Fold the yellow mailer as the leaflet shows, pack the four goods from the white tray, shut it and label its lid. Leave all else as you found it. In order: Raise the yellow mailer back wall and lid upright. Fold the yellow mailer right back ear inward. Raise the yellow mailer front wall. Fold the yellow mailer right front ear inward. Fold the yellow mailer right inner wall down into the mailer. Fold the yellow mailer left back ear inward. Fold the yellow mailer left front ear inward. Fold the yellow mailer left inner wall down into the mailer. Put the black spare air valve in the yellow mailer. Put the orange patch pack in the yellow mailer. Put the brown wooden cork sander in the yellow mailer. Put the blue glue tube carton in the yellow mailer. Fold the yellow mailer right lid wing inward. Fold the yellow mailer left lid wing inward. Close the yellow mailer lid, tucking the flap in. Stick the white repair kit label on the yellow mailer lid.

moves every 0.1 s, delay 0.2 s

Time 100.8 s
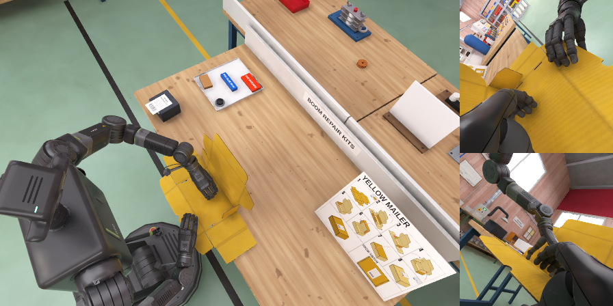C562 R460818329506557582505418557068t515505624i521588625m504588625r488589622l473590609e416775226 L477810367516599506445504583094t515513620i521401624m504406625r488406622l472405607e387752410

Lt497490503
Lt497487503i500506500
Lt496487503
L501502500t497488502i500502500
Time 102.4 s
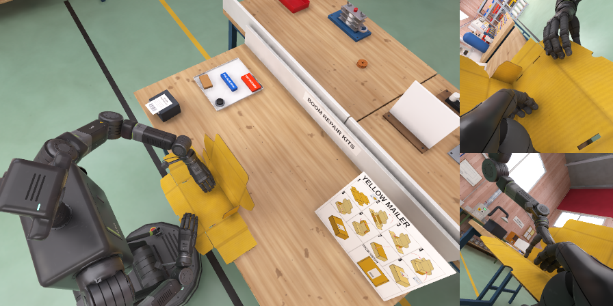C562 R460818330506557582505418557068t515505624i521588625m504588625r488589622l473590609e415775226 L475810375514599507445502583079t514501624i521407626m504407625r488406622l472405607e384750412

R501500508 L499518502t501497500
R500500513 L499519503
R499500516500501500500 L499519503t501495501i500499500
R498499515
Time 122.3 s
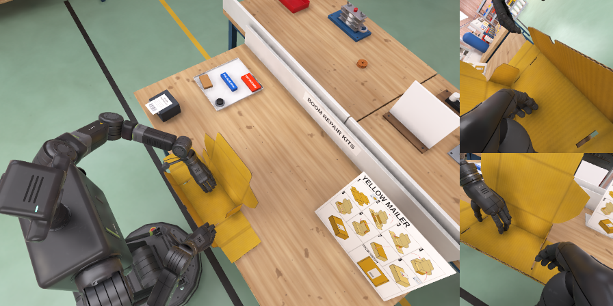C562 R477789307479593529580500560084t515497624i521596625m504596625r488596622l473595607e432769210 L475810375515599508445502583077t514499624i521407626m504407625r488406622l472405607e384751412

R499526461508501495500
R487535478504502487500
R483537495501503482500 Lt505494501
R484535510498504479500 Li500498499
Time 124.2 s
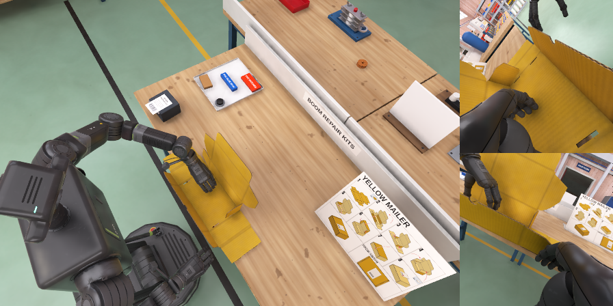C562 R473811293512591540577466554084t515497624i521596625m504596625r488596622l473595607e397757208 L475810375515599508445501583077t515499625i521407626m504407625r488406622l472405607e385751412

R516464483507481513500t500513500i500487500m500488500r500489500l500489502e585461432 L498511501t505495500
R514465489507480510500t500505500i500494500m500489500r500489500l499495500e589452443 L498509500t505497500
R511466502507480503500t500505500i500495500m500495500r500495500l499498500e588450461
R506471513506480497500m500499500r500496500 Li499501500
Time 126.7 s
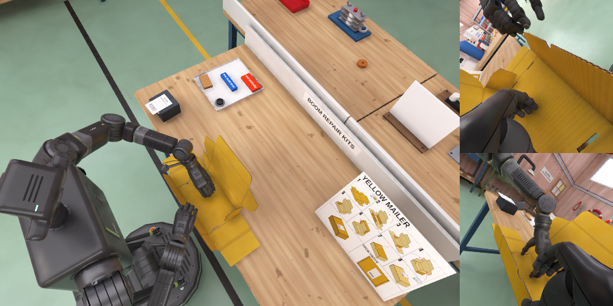C562 R461787328506592539512460591052t514513624i521580625m504580625r488581622l472583609e436772215 L475810370515599507451502587082t515504624i521407625m504407625r488406622l472405607e386751411

R518523513499500501500 Lt505481501
R523519515497505501500
R526511516496511501500
R528503515496516501500 Lt504480502
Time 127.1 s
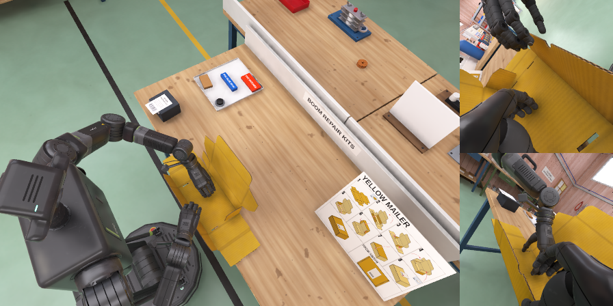C562 R467794332506592538514462591052t514513624i521580625m504580625r488581622l472583609e440774220 L475810370515599507451502587082t516503624i521406625m504407625r488406622l472405607e386751411

R529499513496519501500 Li503499501
R530499513498519501500 Lt504479501
R531503513499520500500e488508532
R530509514501520499500e497505524
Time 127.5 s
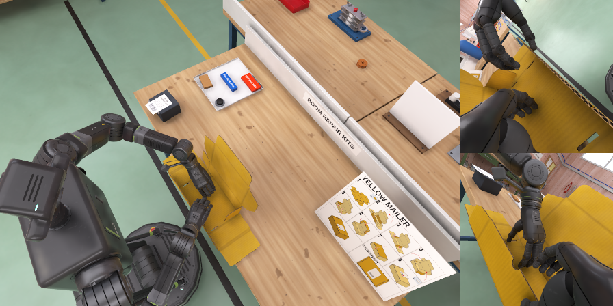C562 R477794338512594531535466587053t516512624i521580625m504580625r488581622l472583609e433779234 L475810370515599507451502587081t516503624i521406626m504407625r488406622l472405607e386751411

R526512511502517499500t498502500e500503515 Lt503479501
R517514507502511499500t498503501e499502508
R510513503501505499500t498505501e499500502 Li502500500
R505513501500502499500e501499497 Li502501500
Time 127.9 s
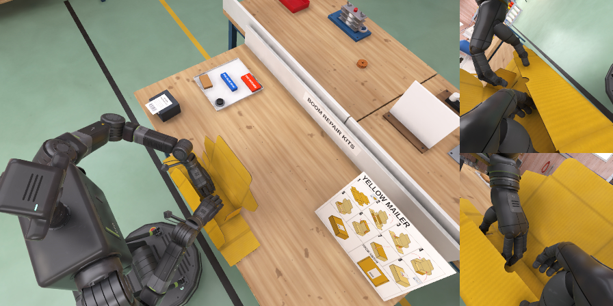C562 R487798342520594529554465576055t516509624i521580625m504580625r488581622l472583609e432781242 L475810370515599507451502587081t515502624i521405626m504407625r488406622l472405607e386751411

R504513500t497507500e504499493
R504513500t498507500e506499491 Lt504479501
Rt498507500e504499492
Lt505478501i504502500
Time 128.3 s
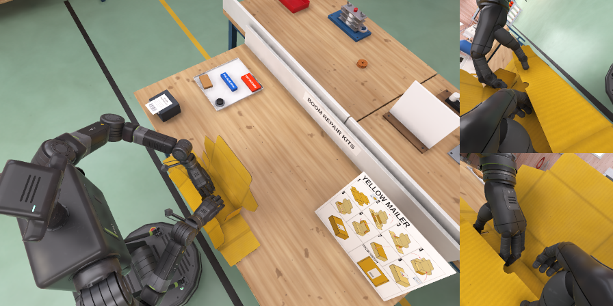C562 R487799342521594528556465575054t515511625i521580625m504580625r488581622l472583609e434781241 L474810370515599507451501587081t514502624i520405625m504407625r488406622l472405607e386751411

Rt498507499 Li504502501
hold
Rt498508499 Li504503501
Rt498508500
hold
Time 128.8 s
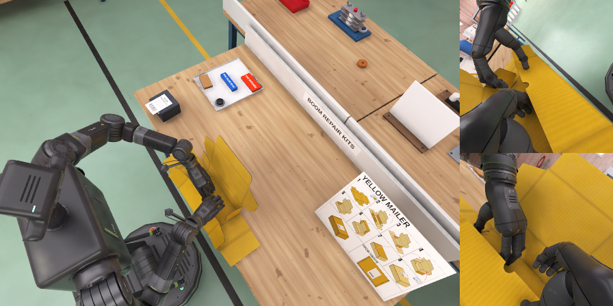C562 R487799342520594528556465575053t515512624i521580625m504580625r488581622l472583609e435781241 L475810370515599507451501587081t515502624i521405625m504407625r488406622l472405607e386751411

Rt498509500 Lt504477501i504504501
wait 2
Rt498510500
Li504505501
Rt498510501 Lt504476501
hold
Rt498511500
hold
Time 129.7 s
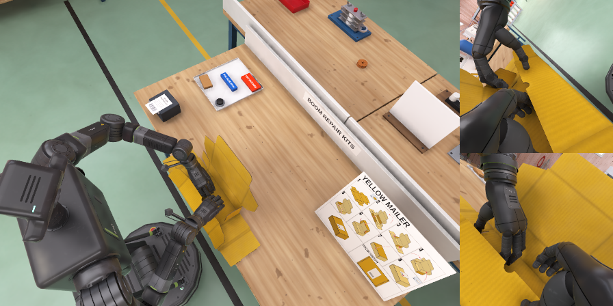C562 R486799342520594528556466575053t515512625i521580625m504580625r488581622l472583609e435781241 L475810370516599507450502587081t515502624i521406625m504407625r488406622l472405607e386751411

Li503506501
Lt504475500
hold
Rt498511499
hold
Li503507501
hold
hold
hold
hold
Li503508501
Rt498512498
hold
hold
Rt498512499
Li503508501
hold
hold
Rt498512500 Li503509501
hold
hold
hold
Rt498513499
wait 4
Li503510501
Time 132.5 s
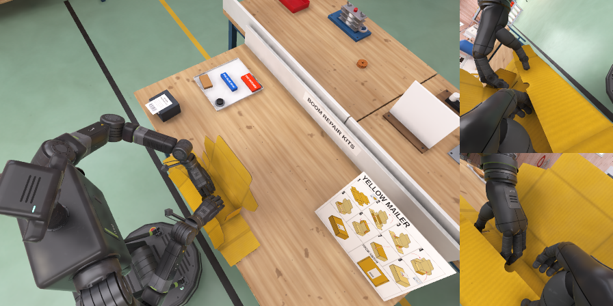C562 R486799342520594528556466575052t515513624i521580625m504580625r488581622l472583609e435781241 L475810370516599507450502587082t515503624i521406625m504407625r488406622l472405607e386751411

hold
hold
hold
hold
hold
hold
hold
hold
Li503510501
hold
hold
Rt498514499
hold
hold
Li503511501
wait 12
Rt499514499
hold
Li503511502
hold
hold
Li503510501
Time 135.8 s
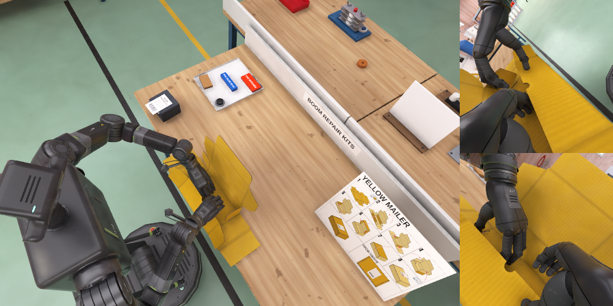C562 R486799342520594528556466575052t515513624i521580625m504580625r488581622l472583609e435781241 L475810370516599506450502587079t514501624i521408626m504407625r488406622l472405607e386752411

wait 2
Li503509500
Lt505478501
Lt505479501
Li503509501
Li503508501
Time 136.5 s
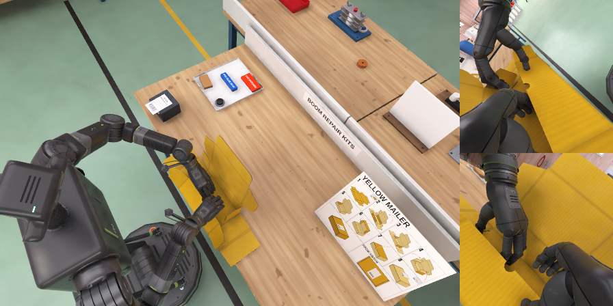C562 R486799342520594528556466575051t515513624i521580625m504580625r488581622l472583609e435781241 L475810369516599507450502587078t514500624i521408625m504407625r488406622l472405607e386752411

hold
Rt498513499
hold
hold
Lt506480501i503507501
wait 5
Li503507501
Li503506501
hold
Lt505481501
hold
R505509502
R505502501501497499500
R503495500501495499500
R497490497501491499500
R487488493500487500500t498510499 Li503505500
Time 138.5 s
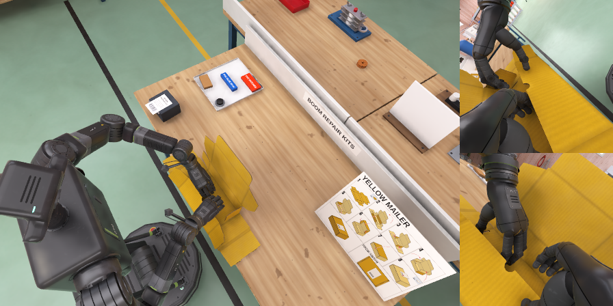C562 R486799342519594527555467577051t515514625i521580625m504580625r488581622l472583609e437780240 L475810369516599507451502587078t515500625i521408626m504407625r488406622l472405607e386752411

R480491489500485500500
R477494488500484500500t500501500 Lt504481500
R476497488500484500500t501497500 L495520497499501501500
R477499488501484500500t501495500 Lt504481500i502504501
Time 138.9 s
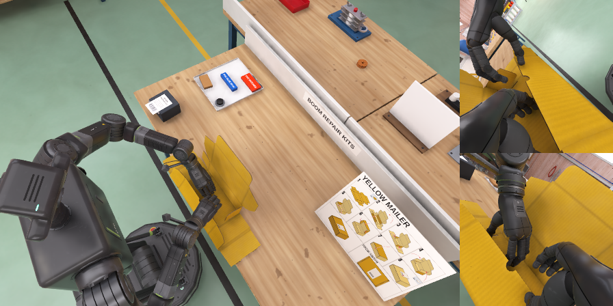C562 R481795339515594530542466584041t513524624i521580625m504580625r488581622l472583609e443777231 L475810370515599507451501587078t515500625i522408625m504407625r488406622l472405607e386751411

R477501489502484500500t501493500
R480501490502486500500t501493500 Li502504502
R488500493501491500500t501494500 Lt505481501
R497501497500496501500
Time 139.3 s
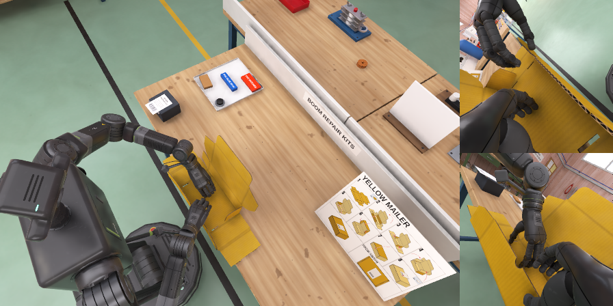C562 R471794334509594534523465591046t514519624i521580625m504580625r488581622l472583609e450772220 L475810369516599507451501587078t515500624i521407625m504407625r488406622l472405607e386751411

R501501500
Li503503500
hold
hold
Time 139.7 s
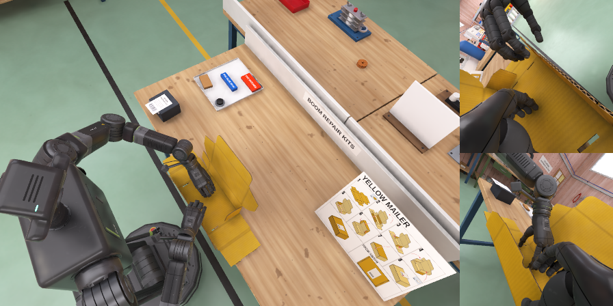C562 R469794333507593535518464592051t515514624i521580625m504580625r488581622l472583609e451771218 L475810369516598507451502587078t515500624i521408626m504407625r488406622l472405607e386751411

Li503503501
Li503502501
Lt505482501
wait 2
R507495489498507506500t500494500i500506500m500505500r500505500l500505500
R513490478497514513500t500489500i500511500m500511500r500511500l501507499 Li502501500
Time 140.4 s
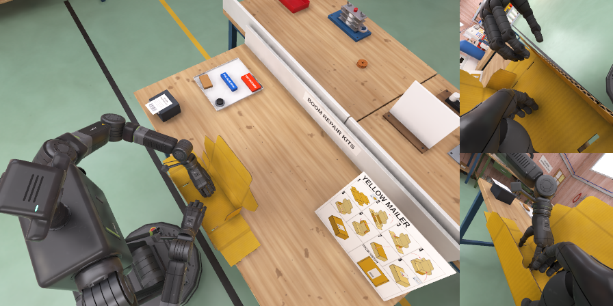C562 R469794333507593535518465592051t515514624i521580625m504580625r488581622l472583609e451771218 L475810369516598507451502587078t515500624i521408626m504407625r488406622l472405607e386751411

R516487471496518517500t500484500i500515500m500515500r500515500l501511498
R517489470496517517500 Lt505483501
R518491466497517517500m500506500
R521493462498517517500t500498500l499503499
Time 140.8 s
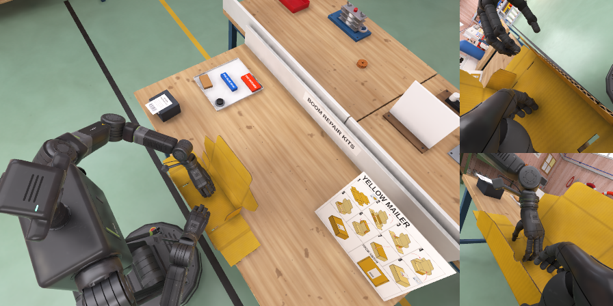C562 R473790324497595531539473588077t515501624i521593626m504593625r488593622l473593608e449769214 L475810369516598507451502587078t514500624i521408625m504407625r488406622l472405607e386751411

R523497455500516517500 Li503501501
R524500451501515517500
R525503447502515517500 Li503500501
R523506448503514515500e486460461 Lt505484501
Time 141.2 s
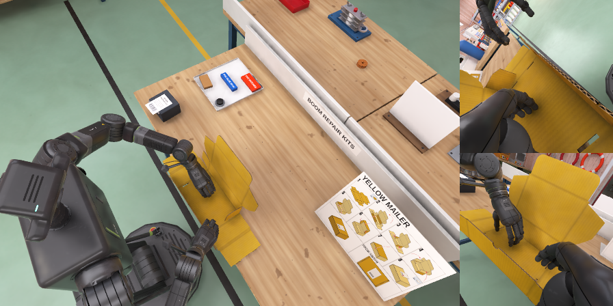C562 R480788308482593531563487577084t515497624i521596625m504596625r488596622l472597606e448759200 L475810369516599507451502587078t515500624i521408625m504407625r488406622l472405607e386751411

R512516455503511507500
R499527464503508498500
R487536479502505489500 Li503499500
R483538493501503482500
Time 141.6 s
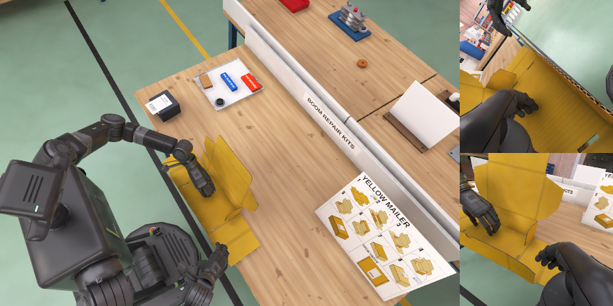C562 R487792289474588539577494564084t515497624i521596625m504596625r488596622l472597606e438746187 L475810369516599507451502587078t515501624i521408626m504407625r488406622l472405607e386751411

R484536508500503479500
R488532518499504479500 Li503498500
R497523522498504484500
R506514521498502491500 Lt505484501
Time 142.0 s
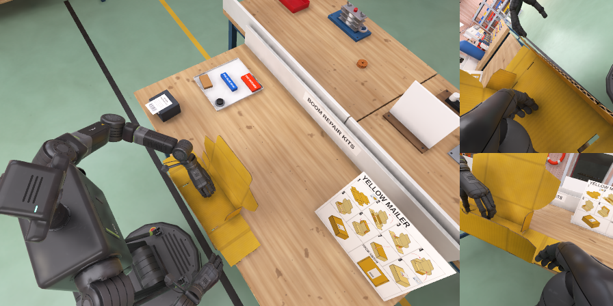C562 R481806287497591542576474560084t515497624i521596625m504596625r488596622l472597606e416753194 L475810369516598507451502587078t515501624i521408626m504407625r488406622l472405607e386751411

R514506518499501496500 Lt505485501
R518501516500500500500
R517497517501499505500 Li503498500
R514494519502497510500
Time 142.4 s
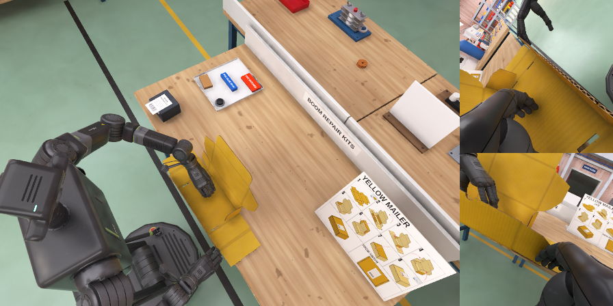C562 R484811295510591541574466558084t515497624i521596625m503596625r488596622l472597606e412762204 L475810369516599507451502587078t515500624i521407625m504407625r488406622l472405607e386751411

R511491520503497513500
R508490520503497513500
R505493513502498509500i501502499 Lt504486501
R502497506 Li503497500
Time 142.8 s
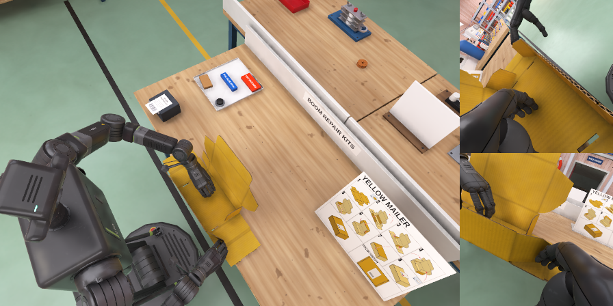C562 R487809301499590543576473559083t515497624i520595626m504596625r488596622l472597606e421765206 L475810369516599507451502587078t515500624i521407625m504407625r488406622l472405607e386751411

Ri501503499
Ri501503500
hold
hold
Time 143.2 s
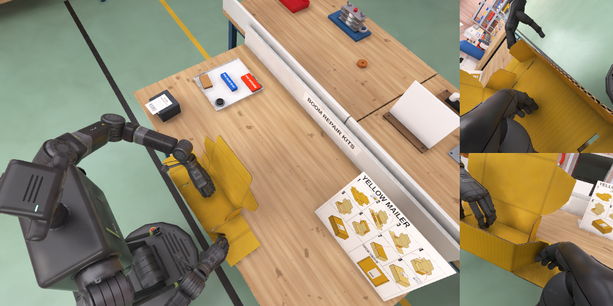C562 R488807304492589544577478560084t515497624i520596625m504596625r488596622l472597606e426766207 L475810369516599507451502587078t515500624i521407625m504407625r488406622l472405607e386751411

Ri501502500 Lt504487501
R502500501t500503500i501500500m500499500l500499500
R503498504501500502500t500509500i500493500m500493500r500494500l500494502
R504496508501499506500t500514500i500488500m500488500r500489500l500491503 Li504496500
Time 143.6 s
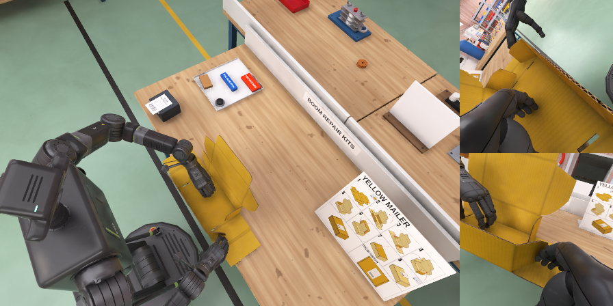C562 R488807304492589544577478560084t515497624i521596625m504596625r488596622l472597606e426766207 L475810369516599507451502587078t515500624i521407625m504407625r488406622l472405607e386751411

R505495510501499508500t500513500i500488500m500488500r500489500l500490502
R505495511501499508500t500512500i500488500m500488500r500489500l500488501
R505495511501499508500t500511500i500488500m500488500r500489500l500487500
R504495510501499509500t500510500i501488500m500488500r500488500l500488500 Lt504488502
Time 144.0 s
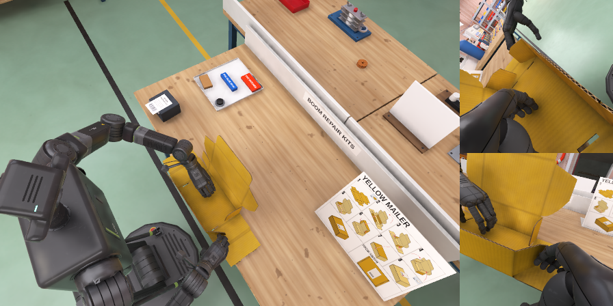C562 R489806307485588545578483560057t515511624i521583625m504584625r488585622l472586609e431768209 L475810370516599507451502587078t515500624i521407625m504407625r488406622l472405607e386751411

R504496510501499509500t500509500i501488500m500488500r500488500l500488500 Li503496500
R503496510501499509500t500509500i501488500m500488500r500487500l500488500
R502495511501499509500t500509500i500495500m500490500r500489500l500495500e510506510 Lt504488501
R502495511501499508500t500509500i500495500m500495500r500494500l500495500 Li503494499
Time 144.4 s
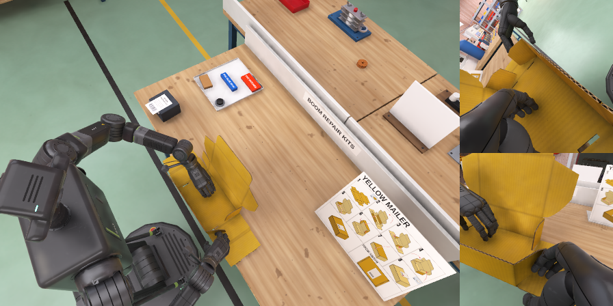C562 R489804311474585546579491561030t515523624i521567625m504569625r488571622l472570609e437770212 L475810369516599507451502587078t515500625i521408626m504407625r488406622l472405607e386751411

R500496512501499507500t500500499m500499500r500496500
R499497514500500505500t501504498i500495499m500498499
R496499515t501509497i500494498m500496499
R495500515500500501500t501512497i500494498m500495499 Li503494500
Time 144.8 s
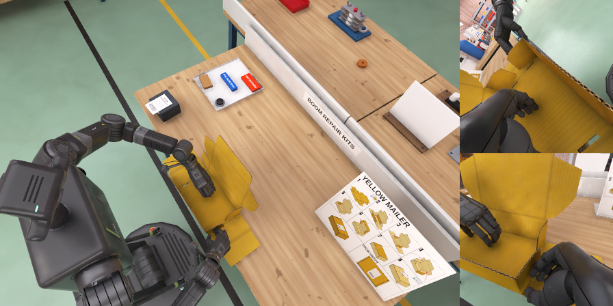C562 R489802315465581546579499562016t515530624i521560625m504562625r488562622l472564609e440772216 L475810369516599507451501587078t515500625i521408625m504407625r488406622l472405607e386751411

R494501514
R494501514t503505499
R493502512 Li503493499
R493502510t502490504i500507502m500504501 Lt504489501
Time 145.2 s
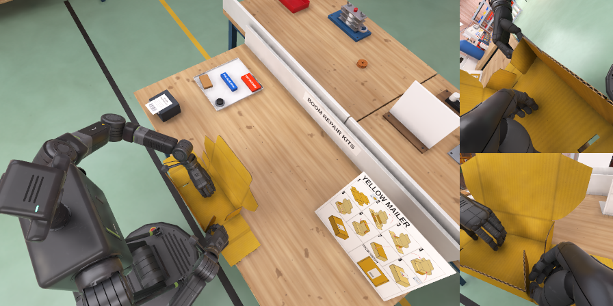C562 R486802320464581546579500562000t514542620i521554623m504557624r488561622l472563609e439774221 L475810369516599507451502587078t515500625i521408626m504407625r488406622l472405607e386751411

R494502507t502488505
R495502506t502487505m500503501
R495501505t502490503 Li503493499
R494501504t501493502
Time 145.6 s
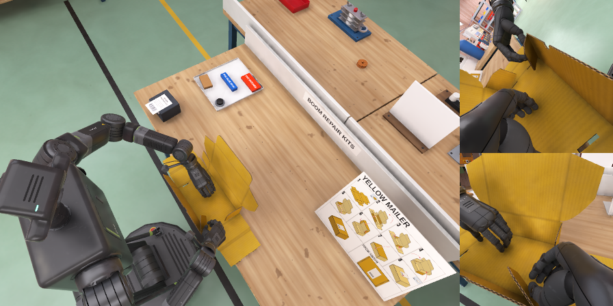C562 R483802323464581547579500562010t515535624i521560625m504560625r488561622l472563609e438775223 L475810369516599507451501587078t515500625i521407625m504407625r488406622l472405607e386751411

R495501503 Lt504490500
R495501503
R497500502t500499500
R497500501
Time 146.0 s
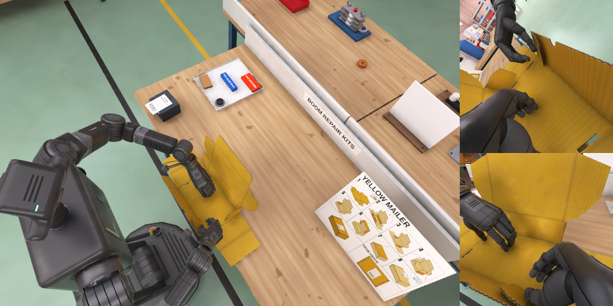C562 R481802325464581546579500562016t516529626i521560625m504561625r488561622l472563609e436776224 L475810370516599507451501587078t515500624i521407625m504407625r488406622l472405607e386751411

R498501501t500500499
Li503493499
Rt500499500
hold
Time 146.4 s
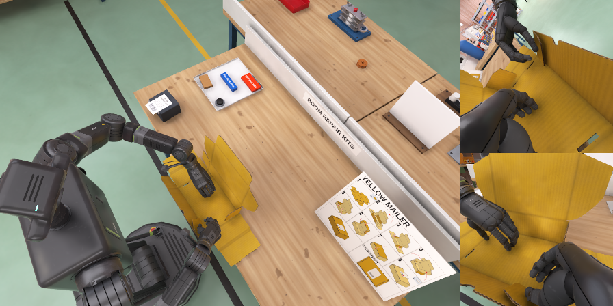C562 R479802325464581546579500562014t515532625i521560625m504561625r488561622l472563609e435776224 L475810370516599507451502587078t515500624i521407625m504407625r488406622l472405607e386751411

Lt504490502
Rt499499500 Li504493500
hold
Rt499499500 Lt505489501
Lt505489501
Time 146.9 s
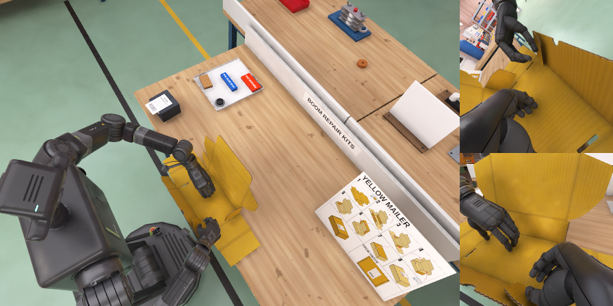C562 R479802325464581546579500562013t516532625i521560625m504561625r488561622l472563609e435776224 L475810369516599507451501587080t514501624i521405625m504407625r488406622l472405607e386751411

R501500500t499495500i500505500m500504500r500505500l500504500 Li503496499
R500500499t499488500i500510500m500510500r500510500l500510500 Lt505489501
R499500499t499480499i500515500m500515500r500515500l500512500 Li502497499
R499501498t499478499i500512500m500513500l500513500 Lt505488501i502498500
